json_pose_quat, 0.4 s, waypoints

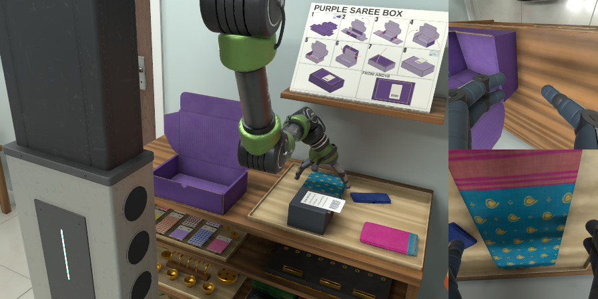R 647 -273 58, 29 1 -96, -3 100 0, 126, tips 0 -83 141, 12 82 142, -12 82 142. L 416 333 140, 16 -50 -85, 9 87 -49, 45, tips 0 32 146, 12 -30 147, -12 -31 147. Base. Camera -617 -543 715, 82 41 -41, 46 -89 3
{"right": {"position": [0.647, -0.273, 0.058], "rotation": [0.147, -0.014, 0.989, 0.001], "gripper": 0.126, "thumb": [0.000, -0.083, 0.141], "index": [0.012, 0.082, 0.142], "middle": [-0.012, 0.082, 0.142]}, "left": {"position": [0.416, 0.333, 0.140], "rotation": [0.092, 0.023, 0.962, -0.256], "gripper": 0.045, "thumb": [0.000, 0.032, 0.146], "index": [0.012, -0.030, 0.147], "middle": [-0.012, -0.031, 0.147]}, "base": [0.000, 0.000, 0.000]}

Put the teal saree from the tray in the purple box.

{"right": {"position": [0.661, -0.273, 0.040], "rotation": [0.118, -0.010, 0.993, 0.002], "thumb": [0.000, -0.084, 0.140], "index": [0.012, 0.083, 0.141], "middle": [-0.012, 0.083, 0.141]}, "left": {"position": [0.417, 0.332, 0.139], "index": [0.012, -0.031, 0.147]}, "base": [0.000, 0.001, 0.000]}
